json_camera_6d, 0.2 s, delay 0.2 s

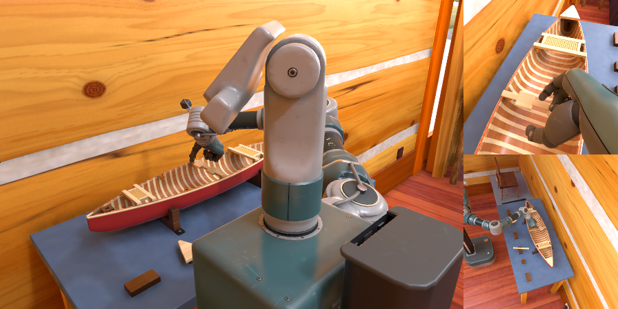R -104 11 1208, -44 64 63, 74 -14 66, 29, tips 15 17 124, 15 77 125, 7 43 74, -10 40 66, -21 39 60. Base. Camera 650, -3 -92 -40
{"arm": {"position": [-0.104, 0.011, 1.208], "rotation": [-0.507, -0.757, 0.412, 0.738, -0.135, 0.661], "gripper": 0.029, "thumb": [0.015, 0.017, 0.124], "index": [0.015, 0.077, 0.125], "middle": [0.007, 0.043, 0.074], "ring": [-0.010, 0.040, 0.066], "little": [-0.021, 0.039, 0.060]}, "base": [0.000, 0.000, 0.000]}

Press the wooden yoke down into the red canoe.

{"arm": {"position": [-0.123, 0.014, 1.234], "rotation": [-0.508, -0.756, 0.412, 0.738, -0.135, 0.661], "gripper": 0.028, "thumb": [0.015, 0.017, 0.124], "index": [0.015, 0.076, 0.125], "middle": [0.007, 0.043, 0.073], "ring": [-0.010, 0.040, 0.065], "little": [-0.021, 0.039, 0.060]}, "base": [0.000, 0.000, 0.000]}
